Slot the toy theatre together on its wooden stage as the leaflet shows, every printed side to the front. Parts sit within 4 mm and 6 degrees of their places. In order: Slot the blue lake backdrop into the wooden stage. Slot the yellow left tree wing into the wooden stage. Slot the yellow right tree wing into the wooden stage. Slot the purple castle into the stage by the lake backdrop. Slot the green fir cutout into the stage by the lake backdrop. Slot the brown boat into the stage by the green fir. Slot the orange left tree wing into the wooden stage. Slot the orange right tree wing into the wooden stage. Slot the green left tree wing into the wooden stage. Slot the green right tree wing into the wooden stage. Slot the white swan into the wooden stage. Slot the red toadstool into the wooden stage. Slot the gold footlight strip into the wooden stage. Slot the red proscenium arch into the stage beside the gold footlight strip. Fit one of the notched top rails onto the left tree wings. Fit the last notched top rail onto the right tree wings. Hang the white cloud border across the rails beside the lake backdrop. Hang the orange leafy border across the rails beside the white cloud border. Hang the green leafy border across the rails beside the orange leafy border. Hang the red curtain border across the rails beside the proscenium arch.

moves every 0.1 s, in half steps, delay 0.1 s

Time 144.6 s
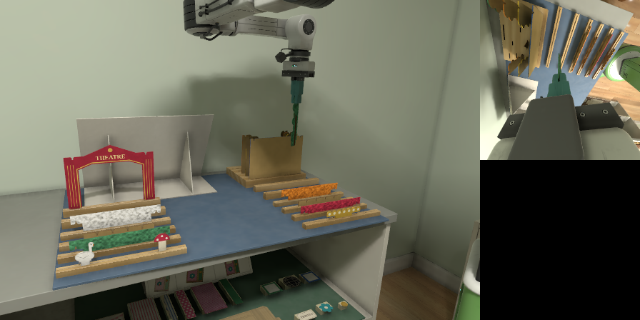C515 R541525535500600500582500443002e468466499

R459464534500426500500
R459470534500426500500
R459472534500426500500e492482494
R459476534500426500500
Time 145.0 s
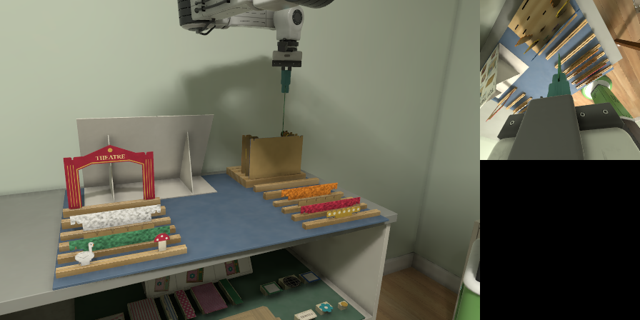C515 R532518543501600500600499494002e464463496

R458476536502426501500
R458478536502424501500
R459480534499424502500e494486495
R459484534500426500500
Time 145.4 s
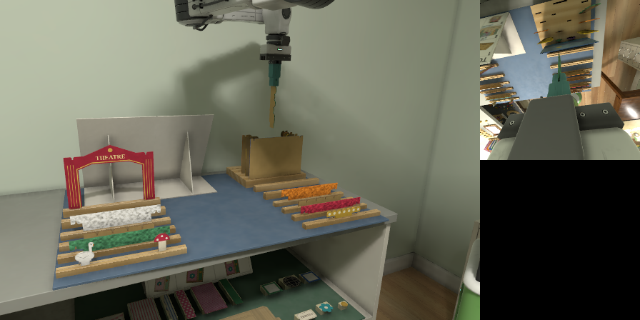C515 R523513550500600500588500548002e463460495

R459486534500426500500
R459488534500426500500
R460490535502426501500e500494500
R460496535502426501500e500494500
